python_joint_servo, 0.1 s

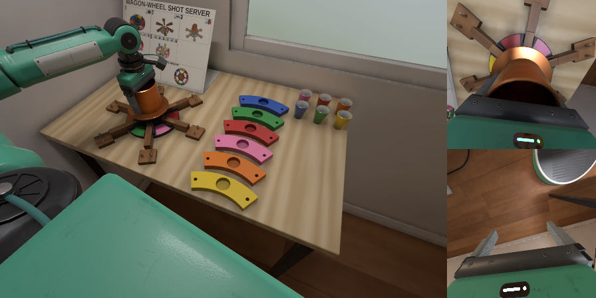R joints 30 116 -29 131 -70 78 -154, 337 -469 969, 0 0 -100, 0 100 0, 110. L joints 75 89 -74 107 90 -91 118, 461 555 887, 1 0 -100, -98 -17 -1, 92. Torso joints 530. Base. Head 32 50. Camera 118 41 1317, 54 33 -77, 52 -85 0
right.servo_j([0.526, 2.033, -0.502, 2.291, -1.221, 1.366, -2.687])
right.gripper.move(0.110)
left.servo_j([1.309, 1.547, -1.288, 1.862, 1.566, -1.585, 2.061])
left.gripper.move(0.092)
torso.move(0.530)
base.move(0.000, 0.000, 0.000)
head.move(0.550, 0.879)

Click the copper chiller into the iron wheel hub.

right.servo_j([0.527, 2.033, -0.503, 2.291, -1.221, 1.366, -2.688])
left.servo_j([1.304, 1.547, -1.290, 1.863, 1.563, -1.577, 2.061])
left.gripper.move(0.082)
